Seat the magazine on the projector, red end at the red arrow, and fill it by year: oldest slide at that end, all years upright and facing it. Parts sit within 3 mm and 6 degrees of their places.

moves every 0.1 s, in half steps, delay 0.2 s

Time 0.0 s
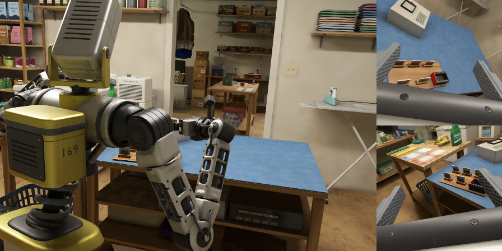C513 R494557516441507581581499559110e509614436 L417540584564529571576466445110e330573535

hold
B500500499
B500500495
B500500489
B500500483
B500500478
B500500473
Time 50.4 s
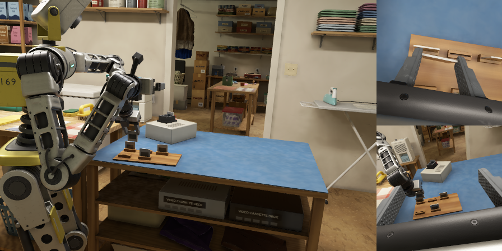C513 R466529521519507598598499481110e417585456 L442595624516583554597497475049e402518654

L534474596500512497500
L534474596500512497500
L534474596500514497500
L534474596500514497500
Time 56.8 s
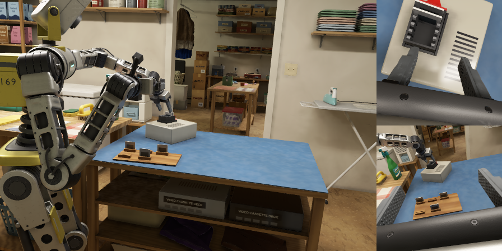C513 R466529521519507598598499481110e418585456 L472583689529583547585500448060e388513659

L486518395496488501500e518494496
L483518395497488503500
L485516397497486503500
L486518395496486501500
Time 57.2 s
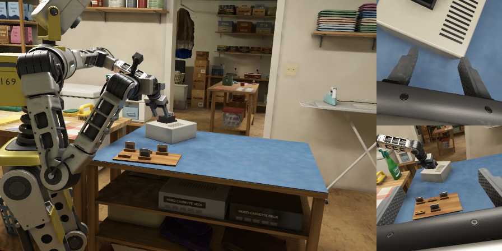C513 R466529521519507598598499481110e418585456 L468587666524585548590500456060e392512658

L486518395497488500500
L485516397497488500500
L485516397496486501500e564502473
L485516397496486501503
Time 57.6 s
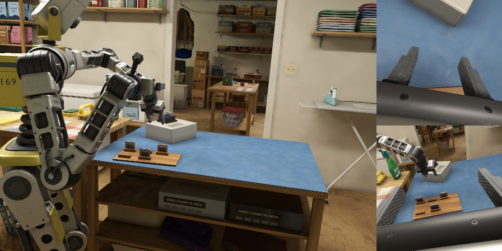C513 R466529521519507598598499481110e418585456 L464590644519585548594499465060e402513654

L485518397497488503500
L485518397499488501500
L486520398497488500500
L486524404497488500500
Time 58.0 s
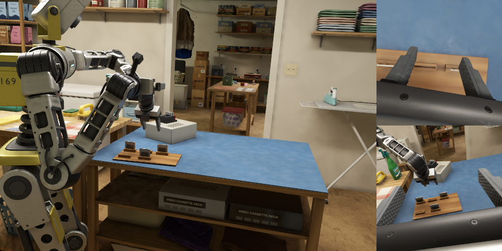C513 R466529521519507598598499481110e417585456 L460594621513587548597500474063e417516646

L487528422497490500500e551522455
L492532443497492500500
L494530466
L497524483
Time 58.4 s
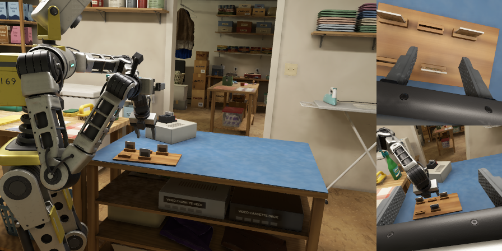C513 R466529521519507598598499481110e417585456 L457599602509587548598499482063e428521636

L500514494499500501500
hold
hold
hold
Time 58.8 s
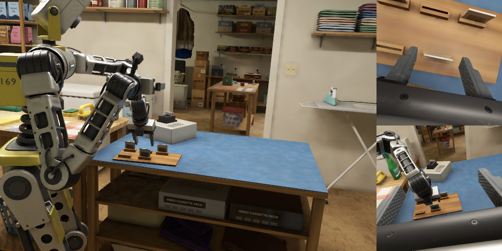C513 R466529521519507598598499481110e417585456 L457604599508588547599500484063e430524634

L500510500
L500520500
L500530500
L500532500
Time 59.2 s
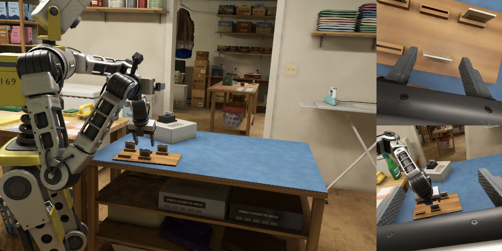C513 R466529521519507598598499481110e417585456 L457605599508588547599500484063e430525633

L500526500
L500518500
L500510500
hold
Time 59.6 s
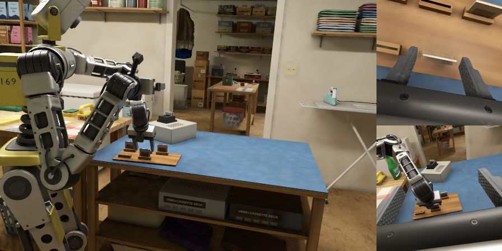C513 R466529521519507598598499481110e417585456 L457611599508588547599500484063e430528632

L500500500
L500500500500500500484
hold
hold
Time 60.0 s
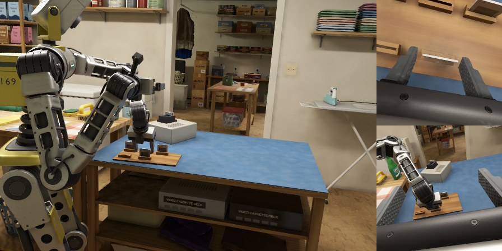C513 R466529521519507598598499481110e417585456 L457612599508588547599500484062e430529632

hold
L500500500500500500497
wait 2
L500482500
L501464504
L504448527500502497500
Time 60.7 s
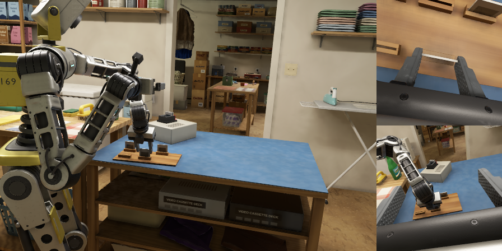C513 R466529521519507598598499481110e417585456 L457610599508588547599500484049e430528633

L507442552500506497500
L510448578500510497500
L512460595499512499500e432458559
L512468603500512497500e422466558
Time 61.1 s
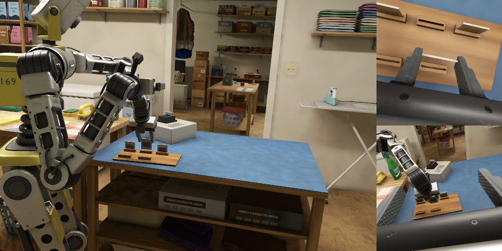C513 R466529521519507598598499481110e417585456 L458599609512588547598498480049e422520642

L514470605500512497500e421474548
L511472605500514497500e418478542
L514472605500514497500
L514472605500514497500
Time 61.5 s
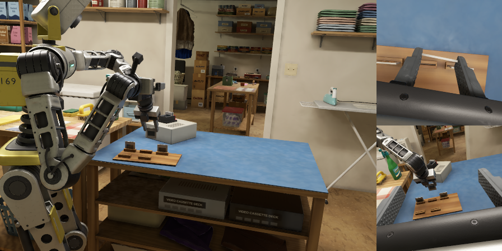C513 R466529521519507598598499481110e417585456 L462592632517588544595496470049e405514653

L512472603500512497500
L512472603499512496500
L514472605499514496500
L514472605500514497500
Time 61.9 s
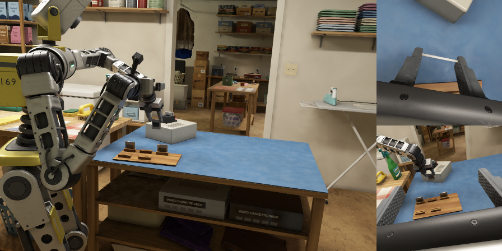C513 R466529521519507598598499481110e418585456 L465586657525588541591493460049e390513658

L512472603500514497500
L512472603499514496500e479492501
L512472603499512496500e487496501
L514470602500512497500e500500500
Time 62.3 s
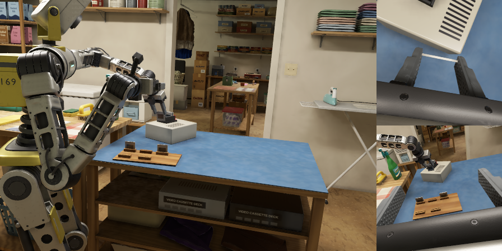C513 R466529521519507598598499481110e418585456 L468581677530588538587491452049e383512660

L511476602500514497500e510498499
L514478599500514497500e521496496
L511486593500512497500e535500496
L508504576500510497500
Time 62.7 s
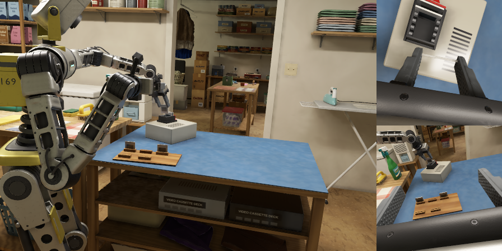C513 R466529521519507598598499481110e418585456 L472575699536587534582488444049e385512659

L507520555501508499500
L504528530
L501526510
L499516501
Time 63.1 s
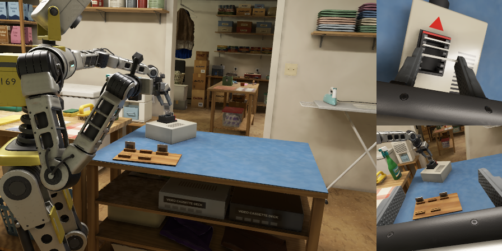C513 R466529521519507598598499481110e417585456 L474578711538587531579487440049e392514658

hold
hold
L501502499
L500506500
L499510499
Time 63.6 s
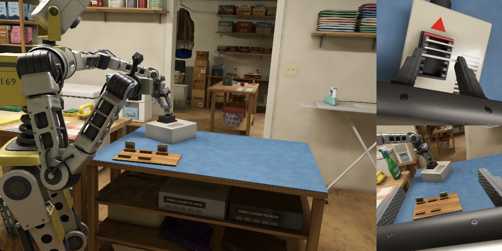C513 R466529521519507598598499481110e417585456 L473580712538587532579487440049e393515658

L497510500
L497510503
L499510501
L501510499503502503500
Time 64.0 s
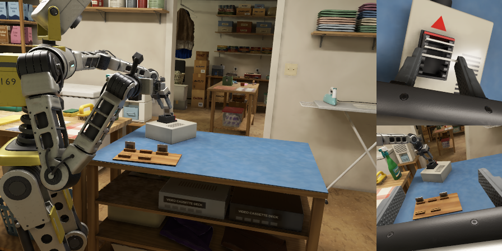C513 R466529521519507598598499481110e417585456 L473582712538587532579487440049e393516658

L501510499504502507500
L501510499504500507500
L503510497504498507500
L503510497506500508500
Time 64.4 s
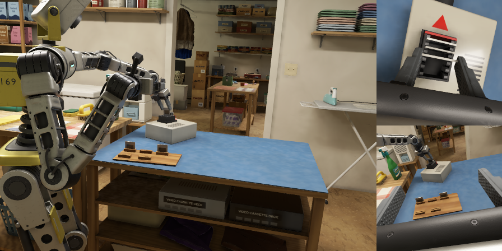C513 R466529521519507598598499481110e417585456 L473584712536587533579491439049e395516657

L503510497506500508500
L501510499506500506500
L501512499503500503500
L500512500500500503500
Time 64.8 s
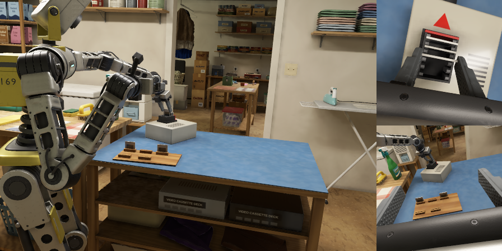C513 R466529521519507598598499481110e417585456 L474586711531588537579498439049e397517656

L500512500
L501512499
L501510499
hold
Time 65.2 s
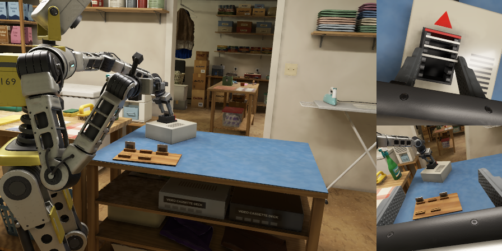C513 R466529521519507598598499481110e417585456 L474589711530588537579499439049e399518656

hold
L500500500501500501511
hold
hold
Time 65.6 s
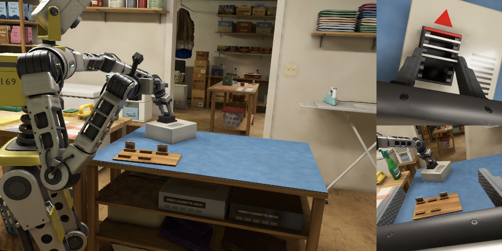C513 R466529521519507598598499481110e417585456 L474590711530588538579499439049e399518656

hold
L500484500
L499466496
L487460473500496497500
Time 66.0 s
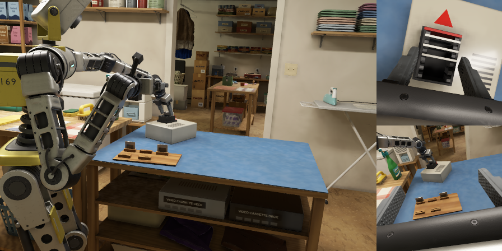C513 R466529521519507598598499481110e417585456 L474590711529588538579500439060e399518656

L476466445501490499500
L465486422500486500500
L462506408500484500500
L459516402500484500500
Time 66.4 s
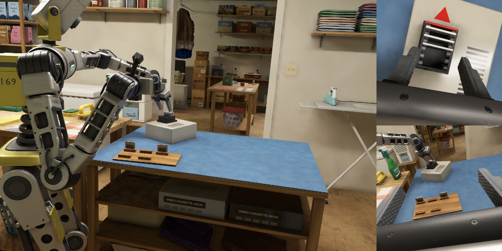C513 R466528521519507598598499481110e417585456 L471582703528587540582500443060e388513659

L458520404500484500500
L458522404500484500500
L458522404499484501500
L459522402499484501500
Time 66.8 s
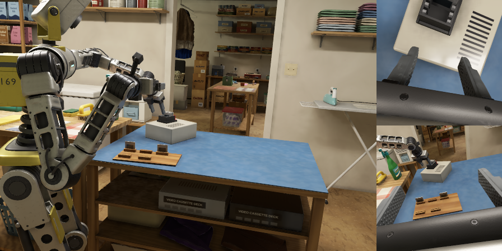C513 R466529521519507598598499481110e417585456 L461585682524587544588499453060e379514660

L458522401500484500500
L459522402500484500500
L458522404500484500500
L458522404501482501500e540502497
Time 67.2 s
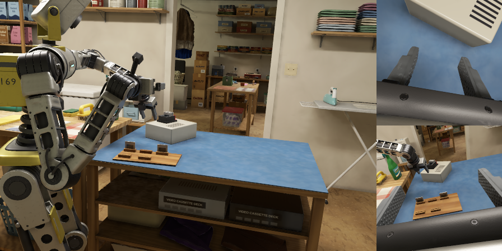C513 R466529521519507598598499481110e417585456 L452589661519587546593499463060e379516660

L459522402501482501503e555502496
L461524407500484500500e561504490
L463528412499486501500
L470530428499488501500
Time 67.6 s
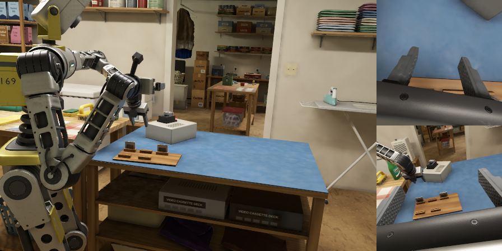C513 R466529521519507598598499481110e417585456 L441595638512586549597500476063e390517658

L476534445500490500500
L485532467
L493526484
L499514496499498501500
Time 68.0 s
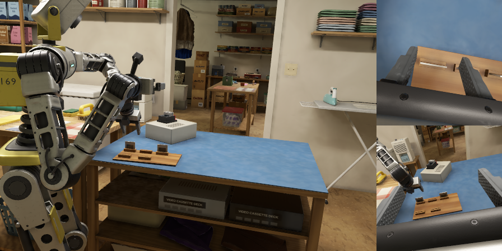C513 R466529521519507598598499481110e417585456 L436601626509586550599500483063e401521655

hold
hold
hold
L500510500
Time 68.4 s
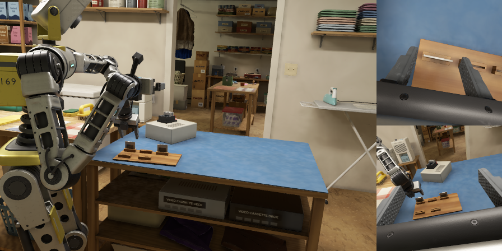C513 R466529521519507598598499481110e417585456 L435603625508586550599500484063e402522654

L501522499
L503530500
L501532501
L500526500
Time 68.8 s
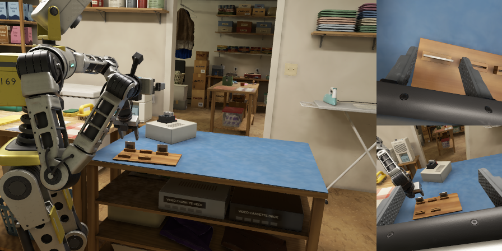C513 R466529521519507598598499481110e417585456 L436607625508586550599500484063e403524654

L499518499
L500508500
hold
L500500500
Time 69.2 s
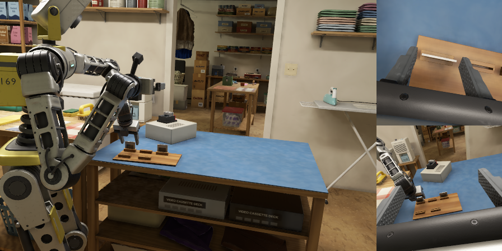C513 R466529521519507598598499481110e417585456 L436611625508586550599500484063e404526653

L500500500500500500484
hold
hold
hold
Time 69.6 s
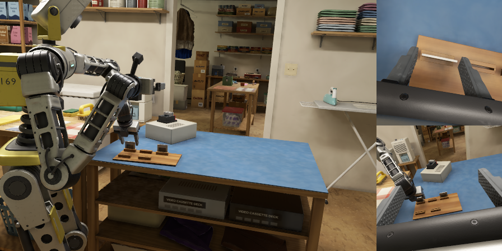C513 R466529521519507598598499481110e417585456 L436612625508586550599500484049e404526653

hold
L500500500500500500497
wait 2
L500486500
L500468503
L507452518500502497500
L515442538500506497500e455462520
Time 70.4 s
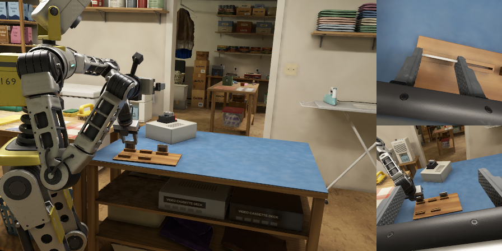C513 R466529521519507598598499481110e417585456 L436607626508586550599500484049e403525654

L525446559500510497500
L531454576500514497500e421482520
L534462588500514497500e417492518
L534468591500514497500e432492511
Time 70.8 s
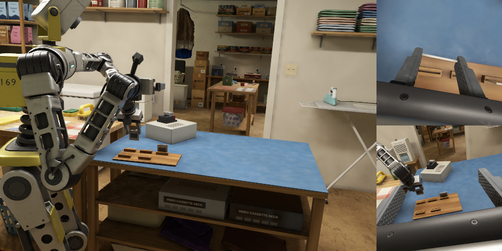C513 R466529521519507598598499481110e418585456 L441597637514586549597498477049e390518658

L538468589499516496500
L538466589499516496500
L535468589499516496500
L535468589500516497500
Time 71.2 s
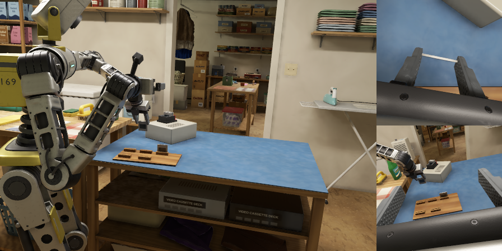C513 R466529521519507598598499481110e418585456 L450589659522586545594495465049e377517660

L537468591501516496500
L537468588500516494500
L537468588499514496500
L535468589499514496500
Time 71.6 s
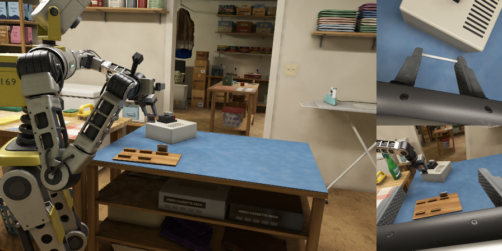C513 R466529521519507598598499481110e418585456 L457583676529586542589492456049e373516660

L535468586499516496500
L535470586500516497500
L532476584500516497500
L531486576500514497500e544492496
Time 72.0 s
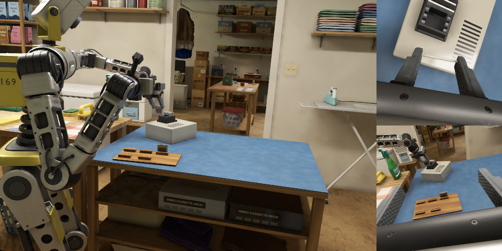C513 R466528521519507598598499481110e418585456 L466576695535586537584489446049e377515660

L524504561500510497500e544494496
L518520544500506497500
L508528523500504500500
L501524507
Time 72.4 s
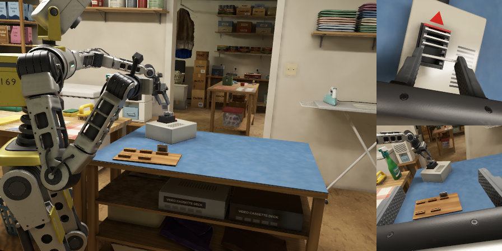C513 R466529521519507598598499481110e418585456 L471576708540585533579487440049e386515659

L499514499
hold
hold
hold
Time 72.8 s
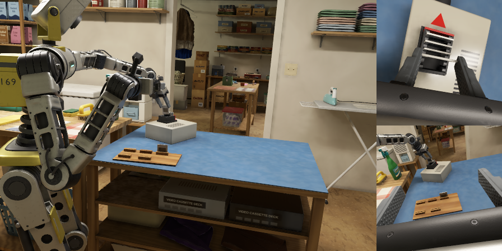C513 R466529521519507598598499481110e418585456 L472580709540585533578487439049e387516659

L499502501
L499506501
L499510501
L499512501
L499510501
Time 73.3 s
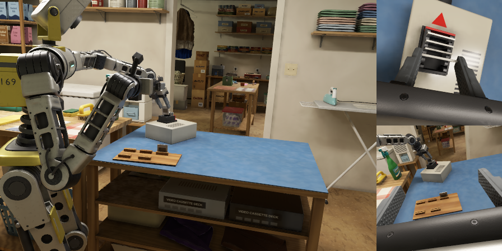C513 R466529521519507598598499481110e418585456 L471581709540586533579487439049e387516659

L500510500501500501500
L500510500504500504500
L501512499506500508500
L501510499506500508500
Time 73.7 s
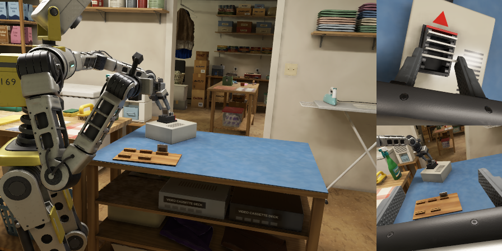C513 R466529521519507598598499481110e418585456 L471583709539585534579489439049e388517659

L501510499506500508500
L503510497507500507500
L503510497506500506500
L501510499503500506500
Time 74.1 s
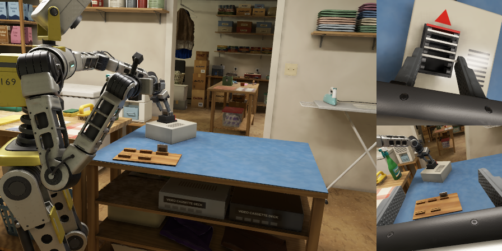C513 R466529521519507598598499481110e418585456 L472586709534586538579496439049e391517658

L500512500
L500512500501500501500
L500512500
L500512500
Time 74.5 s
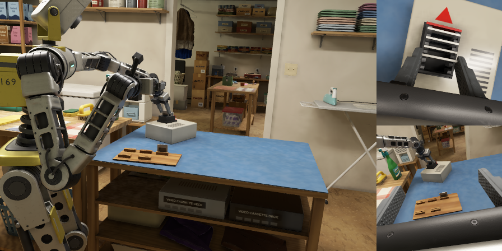C513 R466529521519507598598499481110e418585456 L472588709532586540579499439049e393517658

L500508500
hold
L500500500
hold
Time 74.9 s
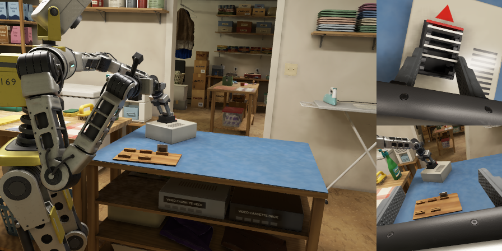C513 R466529521519507598598499481110e418585456 L472590708532586540579500439049e393518658

L500500500500500500511
hold
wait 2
L500484500
L501468496
